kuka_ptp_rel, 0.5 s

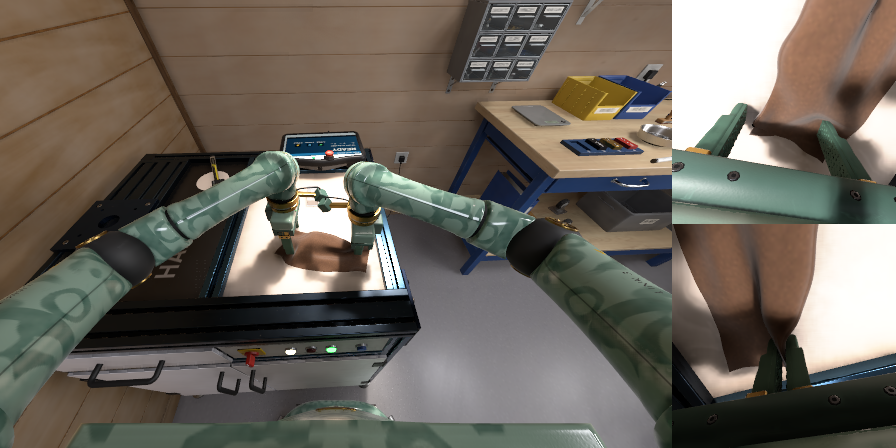R joints 70 18 -75 91 105 -117 19, 471 -56 916, 1 1 -100, 100 -3 0, 6. L joints 66 22 -65 86 103 -123 6, 508 117 915, 0 0 -100, -100 2 0, 78. Torso joints 354. Base. Head 0 49. Camera 138 0 1388, 66 0 -75, 0 -100 0

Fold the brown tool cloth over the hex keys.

R: GRIP(7.4)
L: PTP_REL {A1 0.06, A2 0.03, A3 -0.27, A4 0.21, A5 0.17, A6 -0.20, A7 0.39}
L: GRIP(59.0)
